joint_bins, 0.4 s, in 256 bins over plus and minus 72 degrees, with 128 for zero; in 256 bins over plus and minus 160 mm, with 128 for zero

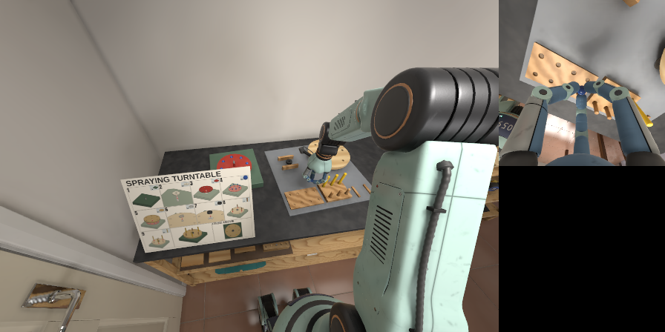R joints 17 26 104 3 42 67, 457 -144 100, 1 -1 -100, 7 -100 1, 10, tips 0 -13 146, 11 6 146, -13 6 146. Torso joints 274. Base. Camera 50 198 692, 66 -9 -74, -14 -99 0

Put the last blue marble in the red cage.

110 129 119 124 136 149 0 128 128 128 128 128 128 128 128 128 128 128 128 128
